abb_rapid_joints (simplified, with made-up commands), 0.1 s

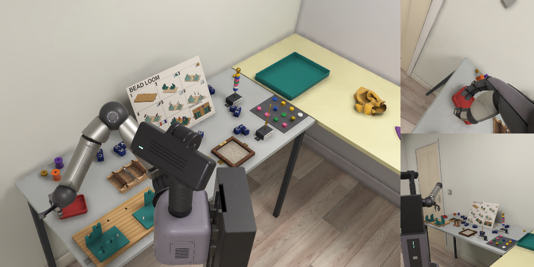R joints 141 28 23 120 -95 -62 134, 470 -200 911, -1 4 -100, 50 -86 -4, 25, tips 13 21 105, 19 58 105, 6 58 105, -8 34 55. Torso joints 741. Base. Camera 123 779 2210, -10 -72 -68, -100 7 7
MoveAbsJ [140.7,28.4,23.2,119.6,-95.1,-62.4,133.9], v10, fine, tool0;
g_MoveTo 24.7;
Set_thumb [12.8,20.8,104.9];
Set_index [19.4,57.9,105.2];
Set_middle [5.8,58.4,105.2];
Set_ring [-8.2,33.9,55.0];
Set_torso [740.8];
Set_base [0.0,0.0,0.0];

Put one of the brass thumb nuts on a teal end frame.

MoveAbsJ [141.0,28.7,23.0,120.1,-95.3,-62.4,134.2], v30, fine, tool0;
Set_thumb [12.9,20.9,104.9];
Set_index [19.6,58.6,106.1];
Set_middle [5.7,58.4,105.2];
Set_ring [-8.2,34.2,54.9];
Set_base [2.3,1.9,0.0];
